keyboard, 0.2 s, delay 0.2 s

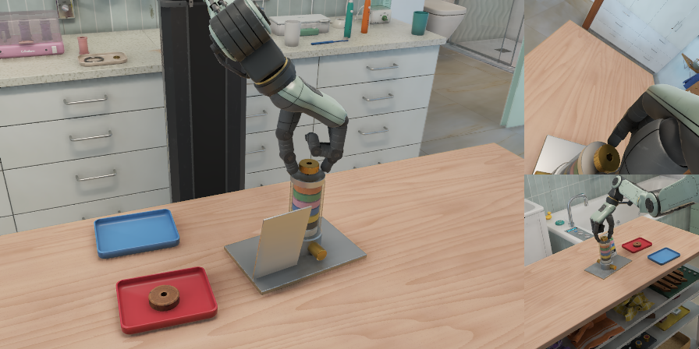R 93 411 789, 0 100 0, 98 0 18, 22, tips 20 27 149, 20 85 150, 8 52 89, -13 48 80. Camera 1438, 1 48 88, 100 -3 0

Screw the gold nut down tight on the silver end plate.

> x1
